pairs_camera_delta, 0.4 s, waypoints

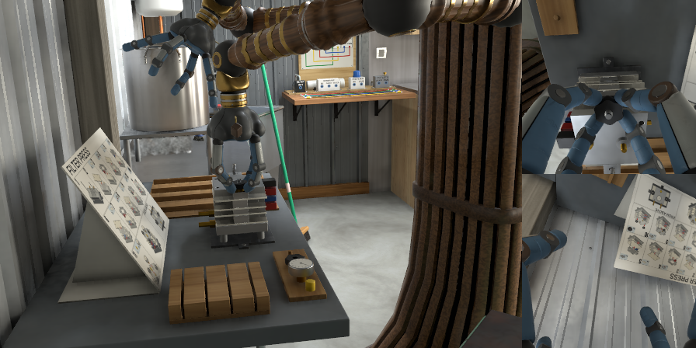R -250 -246 1439, -56 83 -3, -15 -14 -98, 150, tips 0 -85 179, 146 0 157, 0 85 179, -146 0 157. L -50 22 1263, 5 97 25, -65 22 -72, 31, tips 0 24 177, 25 -2 178, -2 -26 177, -25 5 178. Base. Camera 484, -4 -97 -25

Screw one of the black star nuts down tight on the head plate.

R: position x=+0 y=+0 z=-1 rotation rx=+0.5 ry=+0.4 rz=-0.6 grip=+1 thumb thumb_x=+0 thumb_y=+0 thumb_z=+0 index index_x=+0 index_y=+0 index_z=+0 middle middle_x=+0 middle_y=+0 middle_z=+0 ring ring_x=-1 ring_y=+0 ring_z=+0 | L: position x=+0 y=+0 z=+1 rotation rx=-0.2 ry=-2.7 rz=-0.7 grip=-2 thumb thumb_x=+0 thumb_y=+1 thumb_z=+0 index index_x=+1 index_y=-1 index_z=+0 middle middle_x=+0 middle_y=-1 middle_z=+0 ring ring_x=+0 ring_y=+0 ring_z=+0 | base forward=+1 left=+0 turn_left=+0.0
